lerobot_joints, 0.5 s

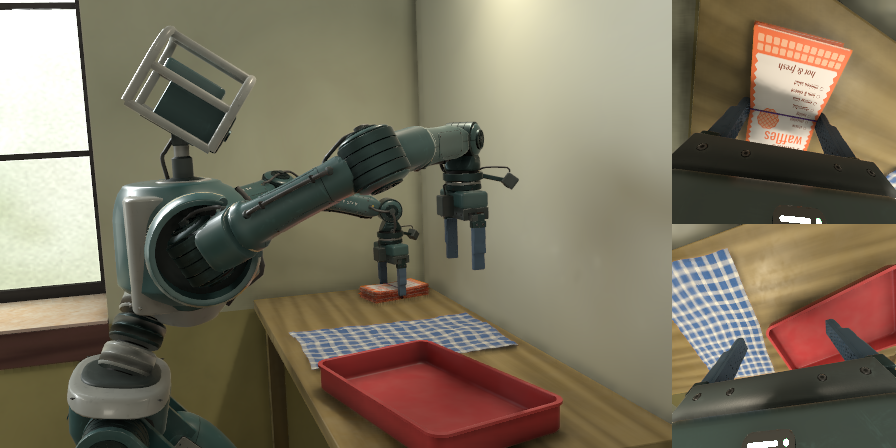R joints 120 31 -109 82 -64 91 -133, 508 -165 214, 0 0 -100, 0 -100 0, 110. L joints 100 50 -120 58 -72 75 -164, 555 455 23, 1 0 -100, 22 -98 1, 88. Torso joints 259. Base. Camera 17 -1373 460, 21 97 -13, 98 -22 -5
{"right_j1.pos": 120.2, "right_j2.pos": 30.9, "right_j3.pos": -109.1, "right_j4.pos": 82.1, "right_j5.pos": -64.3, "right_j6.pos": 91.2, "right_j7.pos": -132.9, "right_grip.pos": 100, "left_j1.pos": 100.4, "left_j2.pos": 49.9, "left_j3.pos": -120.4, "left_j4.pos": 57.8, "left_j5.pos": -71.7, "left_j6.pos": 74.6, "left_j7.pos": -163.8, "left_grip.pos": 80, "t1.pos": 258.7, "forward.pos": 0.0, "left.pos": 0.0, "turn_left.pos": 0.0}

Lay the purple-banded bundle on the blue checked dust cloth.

{"right_j1.pos": 120.3, "right_j2.pos": 31.1, "right_j3.pos": -109.1, "right_j4.pos": 82.3, "right_j5.pos": -64.3, "right_j6.pos": 91.2, "right_j7.pos": -132.8, "right_grip.pos": 100, "left_j1.pos": 103.2, "left_j2.pos": 50.9, "left_j3.pos": -120.4, "left_j4.pos": 61.1, "left_j5.pos": -72.6, "left_j6.pos": 76.3, "left_j7.pos": -161.0, "left_grip.pos": 73, "t1.pos": 258.7, "forward.pos": -0.1, "left.pos": 0.0, "turn_left.pos": 0.0}
